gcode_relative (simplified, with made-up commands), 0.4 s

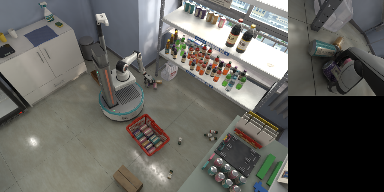R 541 131 43, -22 -16 -96, 80 -60 -8, 78, tips 21 16 176, 34 116 178, 9 116 178, -14 57 94, -30 56 84. Base. Camera -553 -1453 2333, 32 50 -81, 85 -53 1

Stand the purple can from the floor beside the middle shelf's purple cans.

G91 G1 X-3.0 Y2.1 Z-8.6 A0.0 B0.0 C0.0 S47.2
M100 (thumb) 0.0 14.5 0.0
M100 (index) 0.0 -15.0 0.0
M100 (middle) -0.1 -15.4 0.0
